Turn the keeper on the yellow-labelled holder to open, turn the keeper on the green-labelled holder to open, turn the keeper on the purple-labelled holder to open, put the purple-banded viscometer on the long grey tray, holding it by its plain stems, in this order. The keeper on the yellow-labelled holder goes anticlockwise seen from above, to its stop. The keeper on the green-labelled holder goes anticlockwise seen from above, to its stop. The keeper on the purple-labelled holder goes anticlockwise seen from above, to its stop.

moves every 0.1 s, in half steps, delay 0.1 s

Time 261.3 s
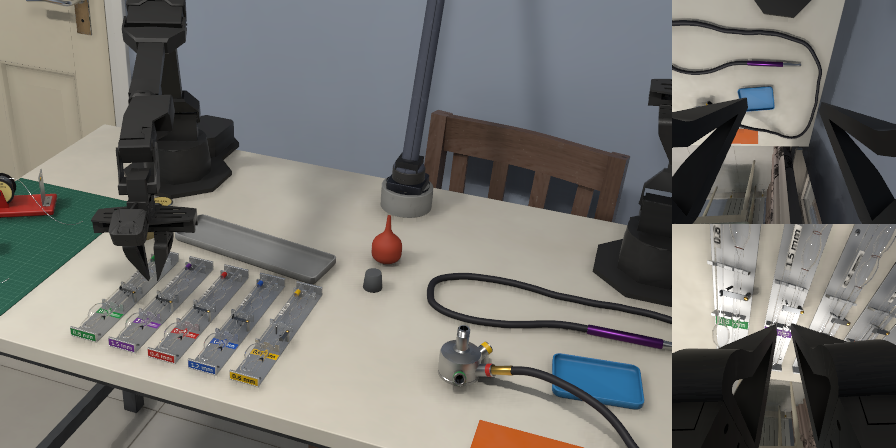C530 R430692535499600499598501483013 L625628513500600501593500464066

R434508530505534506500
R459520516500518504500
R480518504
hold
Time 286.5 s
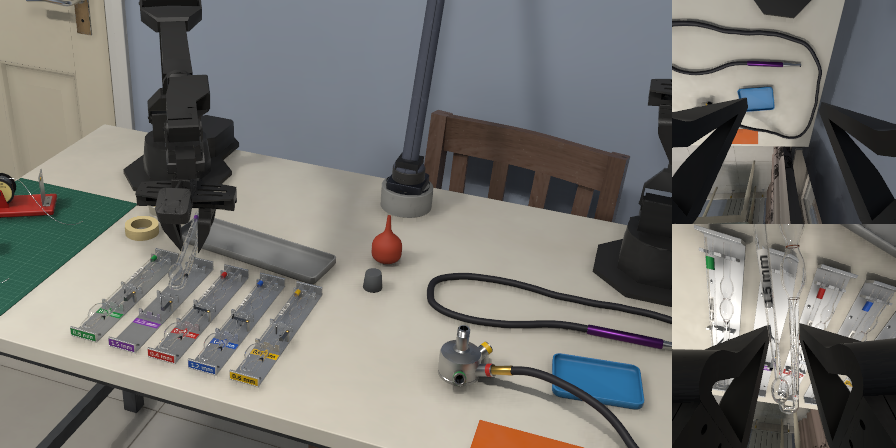C530 R449688552495600503600505505025 L625628513501600501593500464066

R576476581494408497500
R574486582494408497500
R572496580494408497500
R567504572493412495500
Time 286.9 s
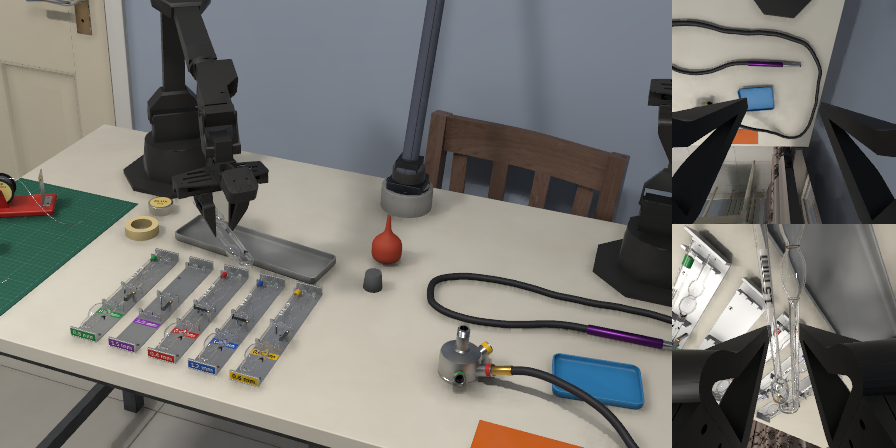C530 R460688565496600501584503554025 L625628513501600501593500464066

R558516565496418496500
R545530552498436496500
R532538539500456498500
R520532522500476498500
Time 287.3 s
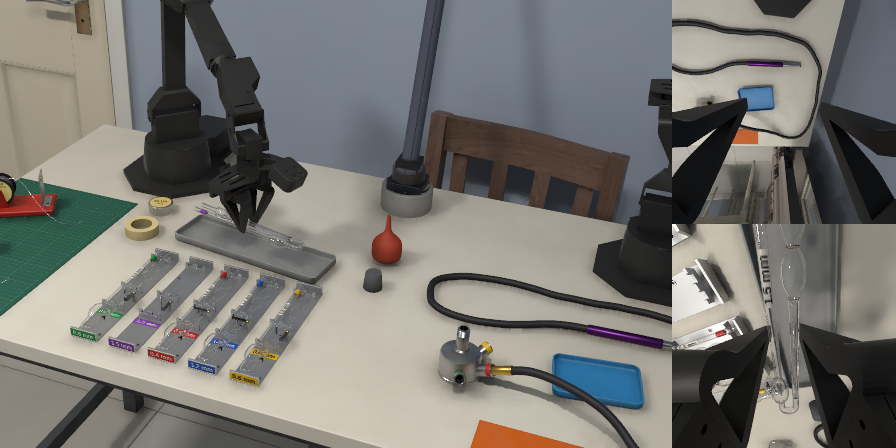C530 R468694575496600501555502584025 L625628513501600501593500464066

R511524513
hold
hold
hold
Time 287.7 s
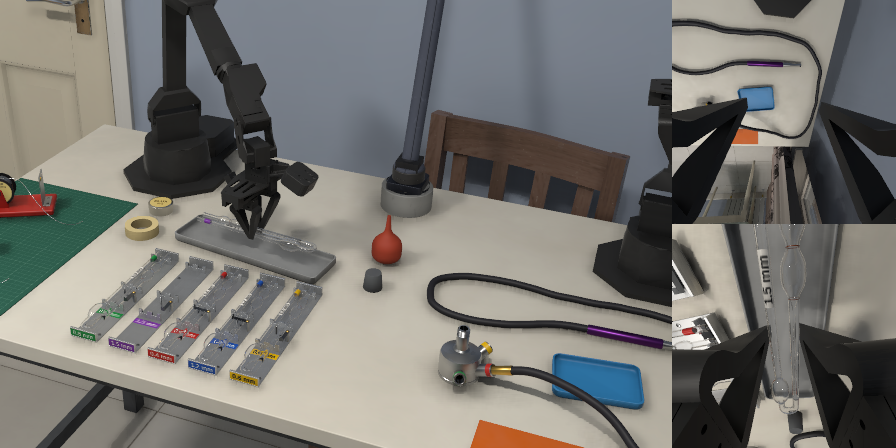C530 R470697577497600500549501587025 L625628513501600501593500464066

hold
R504506500
R506512499
R506518499
R504522502498498498500
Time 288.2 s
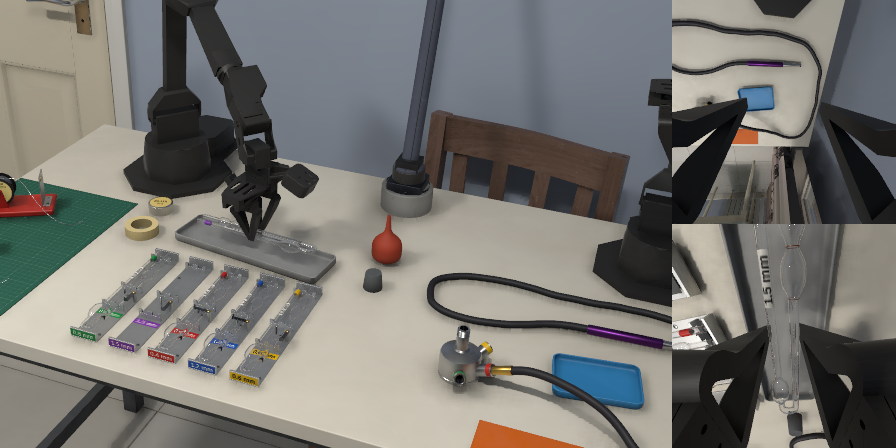C530 R470699577497600500549501587025 L625628513501600501593500464066

R502522502
R502520502
R502518502
R502516502500498500500
